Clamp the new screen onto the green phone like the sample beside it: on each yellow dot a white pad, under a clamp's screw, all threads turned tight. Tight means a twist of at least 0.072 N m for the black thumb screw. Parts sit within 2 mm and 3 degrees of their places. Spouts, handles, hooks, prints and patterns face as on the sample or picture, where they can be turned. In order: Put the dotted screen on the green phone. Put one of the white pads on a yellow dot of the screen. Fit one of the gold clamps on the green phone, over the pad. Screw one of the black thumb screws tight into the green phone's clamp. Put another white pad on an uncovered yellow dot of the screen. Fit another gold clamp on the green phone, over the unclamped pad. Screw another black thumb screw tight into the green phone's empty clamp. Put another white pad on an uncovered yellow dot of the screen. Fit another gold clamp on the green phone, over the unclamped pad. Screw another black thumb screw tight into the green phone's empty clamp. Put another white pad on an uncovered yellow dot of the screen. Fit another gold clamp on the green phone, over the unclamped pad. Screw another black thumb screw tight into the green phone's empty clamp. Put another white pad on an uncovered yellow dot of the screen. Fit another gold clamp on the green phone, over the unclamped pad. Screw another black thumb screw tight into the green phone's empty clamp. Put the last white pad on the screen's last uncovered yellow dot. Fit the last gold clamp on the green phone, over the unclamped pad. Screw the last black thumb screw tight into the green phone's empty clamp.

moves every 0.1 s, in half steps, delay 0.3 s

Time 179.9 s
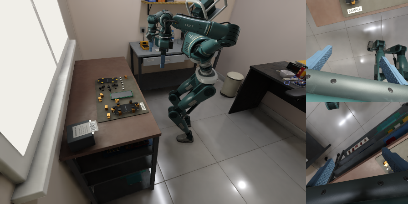C538 R501604561500600500490500401110e529551631 L517584446500600500511500599110e590541433

hold
B500501501
B502504504
B504507508
B506511513
B507515517
B509519520
B510523524
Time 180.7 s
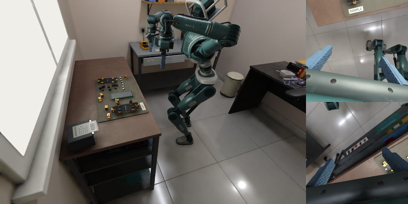C538 R500604559500600500491500400110e527551628 L517584444500600500510500600110e590541431

B512526528
B513528531
B514531533
B515533536
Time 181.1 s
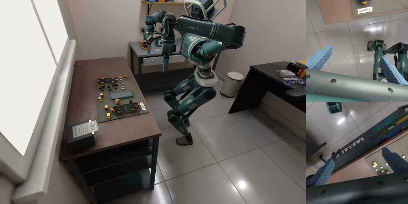C538 R495604546500600500496500400110e519551616 L519584431500600500504500600110e593541423

B516535538
B517537540
B517538542
B518540543
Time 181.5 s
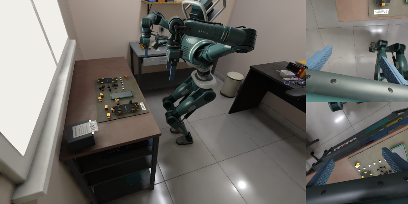C538 R490604522500600500506500400110e506551595 L525584411500600500494500600110e599541410

B518540544
B518540543
B518541544
B518540543
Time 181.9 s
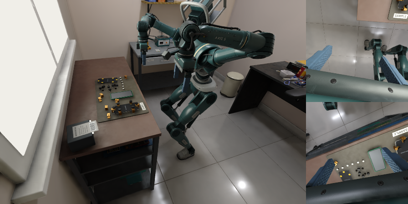C538 R486604493500600501519500402110e493551567 L535584387500600500482500598110e608541395

B517539542
B517537541
B516536539
B516534537
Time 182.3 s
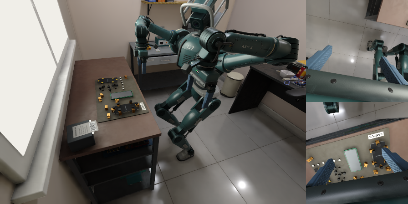C538 R486604461500600501531501405110e483551536 L548584362500600500469500595110e620541380

B514532535
B513529532
B512526528
B511523525
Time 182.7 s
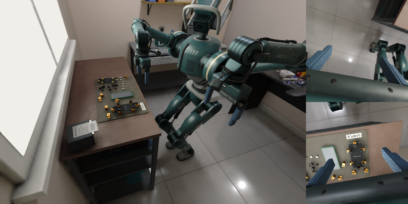C538 R489604433500600501542501409110e478551507 L562584342500600500458500591110e632541369

B510520522
B508516518
B506513514
B504509510
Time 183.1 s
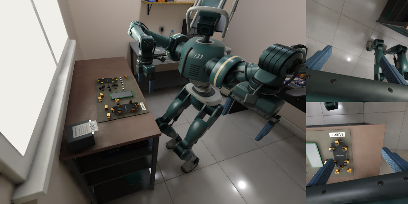C538 R494604413500600501550501413110e477551485 L575584329500600500450500587110e642541361

B502505506
hold
hold
hold
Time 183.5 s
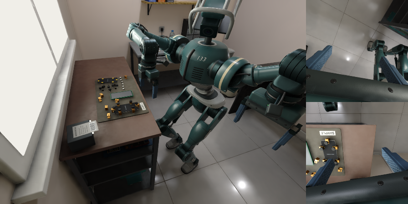C538 R497604403500600501553501416110e476551474 L581584322500600500447500585110e647541357

hold
R496500505500506500500
R487500516500514500500
R470500540500532500500
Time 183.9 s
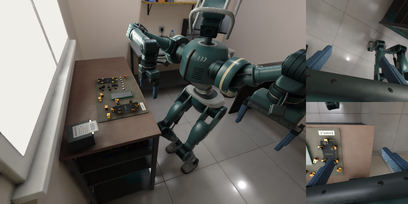C538 R498604402500600501554500416110e476551474 L582584322500600500446500584110e647541357

R454500563500554500500
R437498583500572500500
R427498596500584500478e480492607
R424500600500588500500e486496612
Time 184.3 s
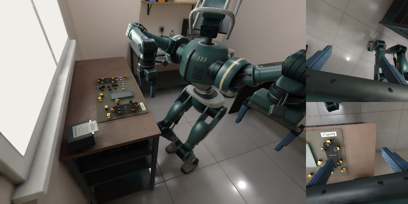C538 R495604406500600501543501410110e475551478 L582584322500600500446500584110e647541357

R424500603500588500500e494502611
R424500603500588500500e501508607
R422500602501590498500e506512603
R422500602501590498500e511514594
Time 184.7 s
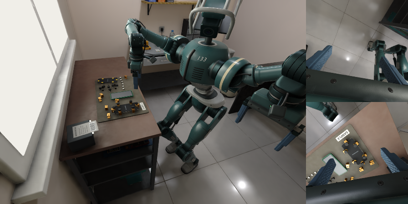C538 R480604426500600500486500401100e471550500 L582584322500600500446500584110e647541357

R424500600502588501500
R425500601502588501500
R422504602500588500500
R421520603500590500500
